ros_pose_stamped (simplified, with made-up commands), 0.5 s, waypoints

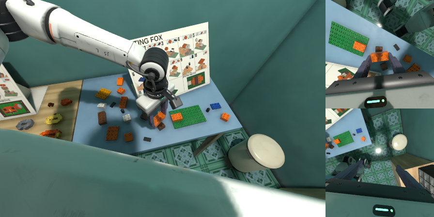R 373 -384 358, 0 0 -100, 0 -100 0, 128. L 367 85 72, 0 1 -100, -87 50 1, 62. Head 12 57. Camera 138 14 511, 53 11 -84, 21 -98 0
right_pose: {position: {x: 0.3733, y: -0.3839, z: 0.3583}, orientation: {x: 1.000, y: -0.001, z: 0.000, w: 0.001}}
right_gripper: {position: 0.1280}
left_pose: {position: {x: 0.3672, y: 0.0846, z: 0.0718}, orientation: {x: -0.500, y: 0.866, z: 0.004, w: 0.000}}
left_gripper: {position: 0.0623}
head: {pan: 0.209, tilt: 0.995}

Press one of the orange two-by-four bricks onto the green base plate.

right_pose: {position: {x: 0.3737, y: -0.3833, z: 0.3582}, orientation: {x: 1.000, y: 0.000, z: 0.000, w: 0.001}}
left_pose: {position: {x: 0.4114, y: 0.0104, z: 0.0697}, orientation: {x: -0.748, y: 0.664, z: -0.001, w: -0.002}}
left_gripper: {position: 0.0525}
